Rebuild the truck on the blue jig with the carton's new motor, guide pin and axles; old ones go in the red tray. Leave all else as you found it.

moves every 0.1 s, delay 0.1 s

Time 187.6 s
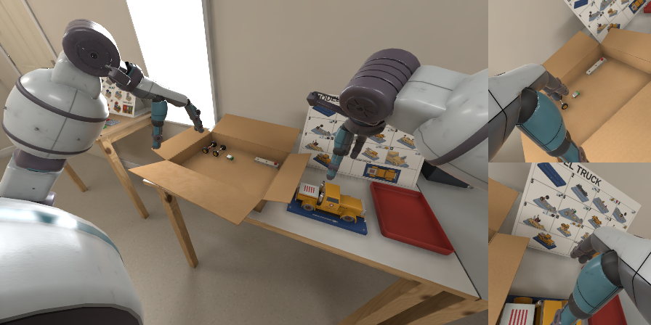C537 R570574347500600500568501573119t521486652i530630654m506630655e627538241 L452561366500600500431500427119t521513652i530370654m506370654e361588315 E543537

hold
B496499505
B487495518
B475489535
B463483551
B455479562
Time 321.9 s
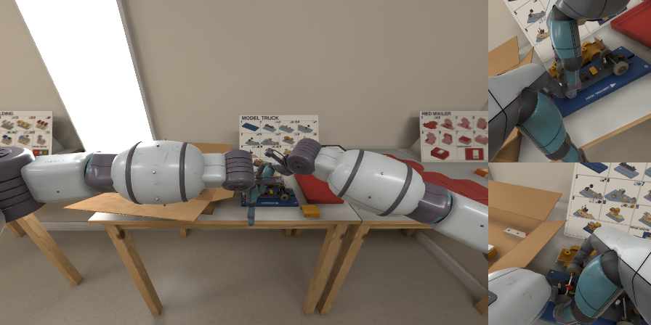C528 R515601390453588501500500600049t521510653i522605653m508554585e632571294 L505609371506600502501502400085t522514652i522371653m509445593e390546312 E500528

R542494505e522489482 Li500499499
R552498506e526491476
R557501507
R557501508 L500503500
R556501507499500500500 L500497500i501498499
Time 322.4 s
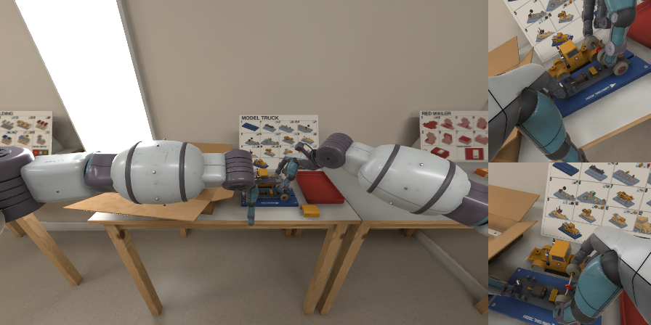C528 R540599393453588500500500600049t521510653i522605653m508554585e643566284 L505609371506600502501502400085t522514652i521372653m509445593e390546312 E500528

R555501507499501500500e519493477 L500489500
R555500506e517492479 L500475500
R556499506e515494480 L500464500
R556500506e513496481 L500468499
R556500507e511496484 L500478500i499496498
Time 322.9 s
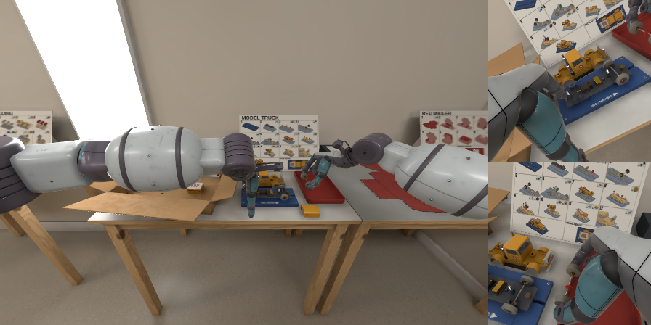C528 R566599395453588500501500600049t521510653i522605653m508554585e653563272 L505599370507600501501501400083t522514652i522375654m509445593e390541311 E500528

R554501507e510496485 L500490501
R549502506
R537509504500501500500
R522518502
R510525501
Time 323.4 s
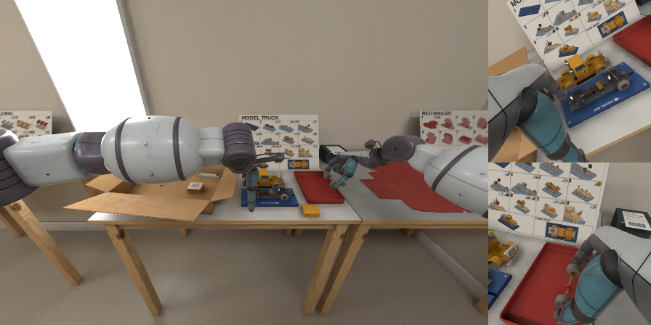C528 R593601399453588500502500600049t521510653i522605653m508554585e657562265 L505593370506600500501500400083t522514652i522376654m509445593e390538311 E500528

R503525501
R500521500
R500515500
R500508500
hold
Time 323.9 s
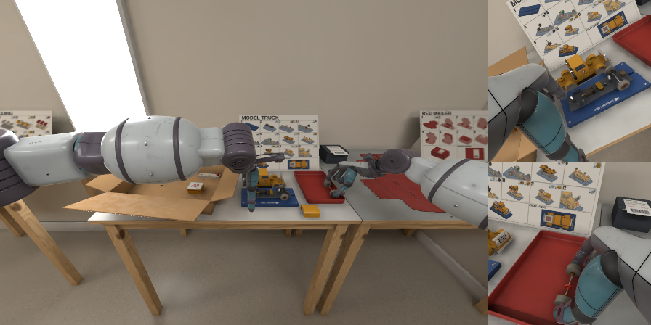C528 R595611399453588500502500600049t521510653i522605653m508554585e657566263 L505593370506600500501500400083t522514652i522376654m509445593e390538311 E500528

hold
hold
R499500500t501505500i500495500 Lt500493501i500502500
R500499500t500502500i500498500 Lt500490501i500505500
Rt500499500i500500501 Lt500487501i500507500
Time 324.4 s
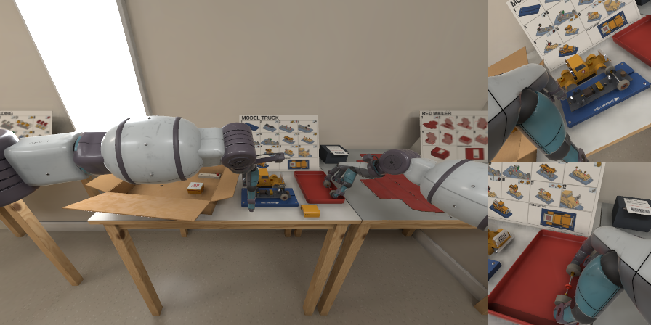C528 R595612399453588500502501600049t522510653i522605653m508554585e657567264 L505593370506600500501500400078t522510652i522379655m509445593e390538311 E500528

Ri500501501 L500500501t500488501i500507499
Rt500499500i500501501 L501499505500500497500t500489500
R500499500t500499500i500501501 L502498512500500493500t500489500i500505499
R499495500t500497500i500503500 L502496522500500488500t500489500i500507500
R499489500t500494500i500505500m500500502 L504496530500500484500t499488500i499509500e491515495
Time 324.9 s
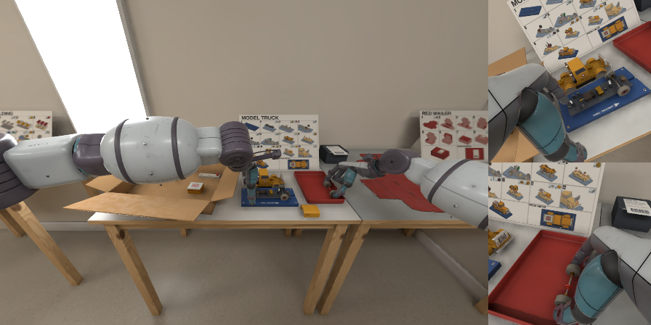C528 R595611399453588500502500600052t521509653i521607655m508554585e657566264 L506593374513599500500500400054t522492653i522390655m509445593e389539311 E500528

R500481500t500496500m500500505 L506504535500500485500i500511500e496517498
R501475500i500502500m500500506e501489502 L509512536500500488500t500497500i500509500e504519502
R501477500m500500505 L509517528t500498500i500503500
R501484500m500500503 L507515519501500497500t500501500i500501500
R500493500m500500502 L504509509t500494499i500506499m500500499
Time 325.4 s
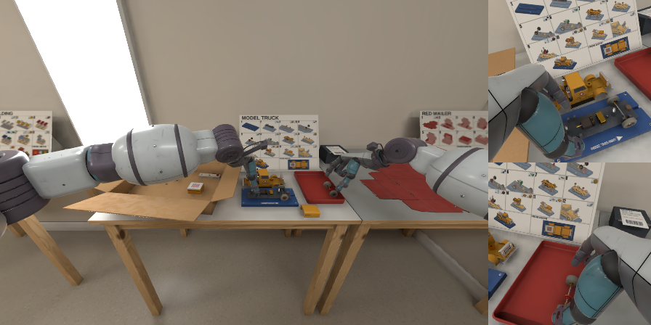C528 R595602399453588500502500600058t521505653i521611654m508554591e658563264 L510597390531595499500499400039t521483653i522402655m509445593e389547311 E500528

Lt501500500i500501500m499500500
Lt500497500i500503500
Lt500501500i500498500m500500501
R500501500t500503500i500497500
R495503499t500507500i500494500 Lt500501500
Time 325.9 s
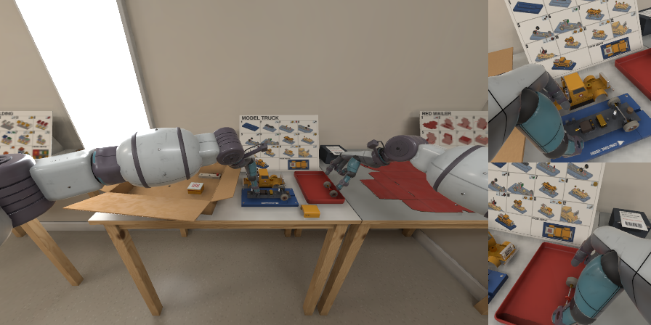C528 R595600399453588500502500600058t521504653i521611654m508554592e657563264 L511598392532595500500500400035t521480653i522404655m508446593e390549311 E500528

R488505498500500501500t500509498i500491496
R474504497500499502500t501511491i501490490
R461502495500499503500t502512484i502490486
R452500494500500503500t503509483i503491485e494502510
R449500493500500503500t501507488i502491490e494501510
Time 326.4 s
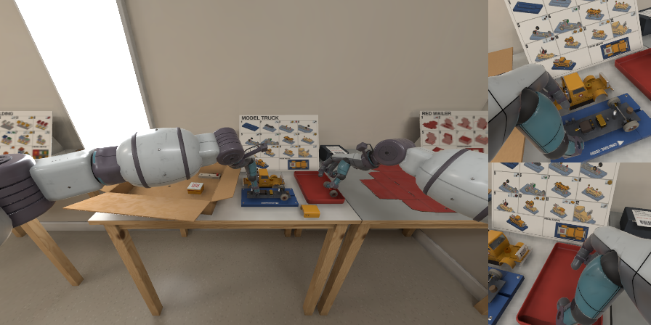C528 R582602397450587500501501600034t523521642i523596642m508554592e656564266 L511598392532595500500500400037t521481653i522403654m509445593e390549311 E500528

R448499493500499504500t501507495i502490495e492504512 L500500500
R448500493500499504500t500505499i501497499e490506514
R449501493500500504500t500502500i500497500e489508514
R449500494500500504500t500503500i500498500e487507516
R448500493500499504500t500500499i500497500e486507517
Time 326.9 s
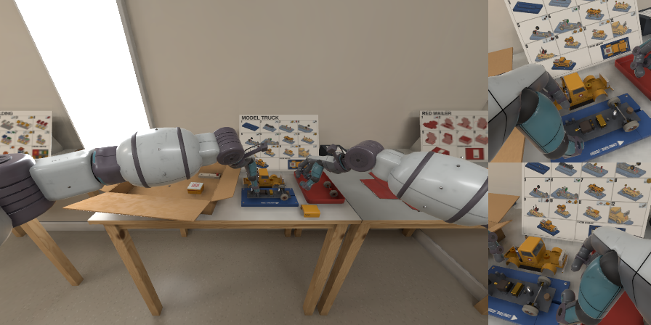C528 R555601394445583500501501600022t524528634i525587635m508554592e652566272 L511598392532595500500500400037t521481653i522403654m509445593e390549311 E500528

R448500493500499503500t500503500
R449500493500500503500t500501499i500498499
R450500494500500504500t500502499i500498499m500500497
R458503495t500501500i500500501m500500501e484508516
R468506496500499502500i500499500m500500501e487508512
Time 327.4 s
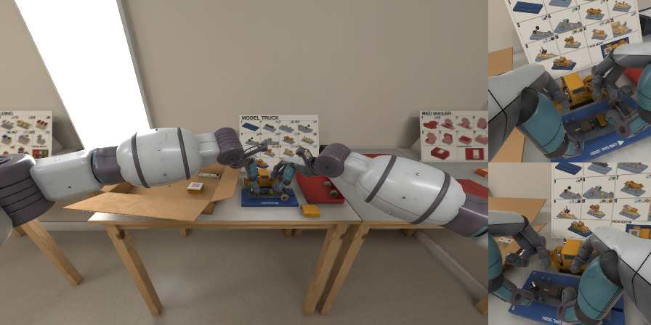C528 R527602390440580499500501600017t524531633i526583635m508554591e643571282 L511598392532595500500500400037t521481653i522403654m509445593e390549311 E500528

R482508497t500501501i500501501e493507505
R493511498500500501500t500501500e497506501
R500507500i500501500e500503499
R501504500e501501499
R500500500
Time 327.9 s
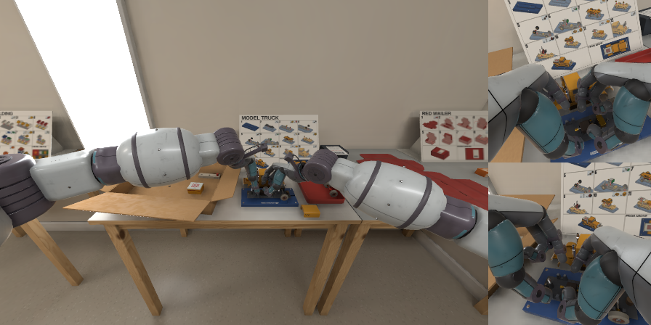C528 R521605389438579499500501600017t524532633i526584635m508554593e639574285 L511598392532595500500500400037t521481653i522403654m509445593e390549311 E500528

hold
hold
hold
R499506501 L500509500
R498513501 L500517500500499500500
R498517501 L500521500e501508500
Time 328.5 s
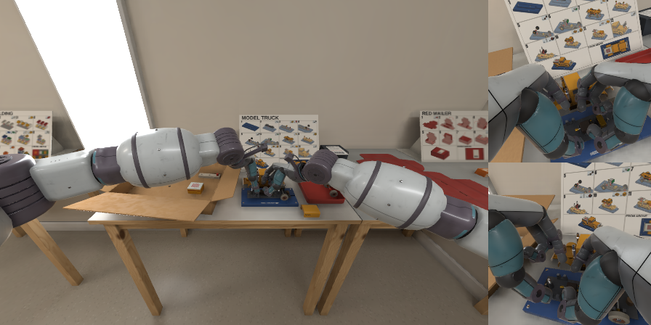C528 R520606389438579499499501600017t524532633i526584635m508554593e639575285 L511599392532595500500500400037t521481653i522403654m509445593e390550311 E500528

R499515501 L500517500
R499509500 L500510499
R499503499
hold
Rm500501501
